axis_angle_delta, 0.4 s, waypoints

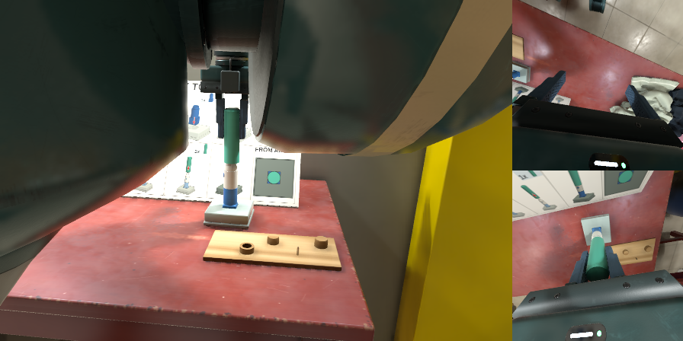R 575 -167 182, -1 0 -100, -11 -99 0, 29. L 399 196 294, 0 0 -100, 0 100 0, 110. Base. Camera -99 -166 301, 96 -7 -28, -6 -100 3

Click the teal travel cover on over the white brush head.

right position: 0.0 0.0 -0.6; rotation: -0.58 -0.68 -0.44 0.1; gripper: 0.1
base: 0.0 0.0 0.0
